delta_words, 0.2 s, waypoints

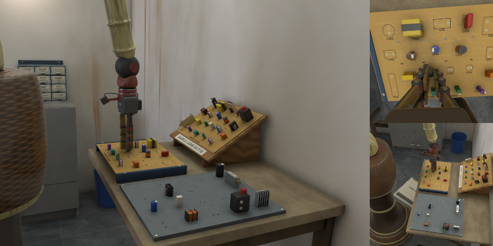R -190 365 1174, 0 100 0, 40 0 -92, 10. Camera 412, 1 23 97, 100 -4 0

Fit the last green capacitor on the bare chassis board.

R right 1 down 3 tipaway 0 close 10
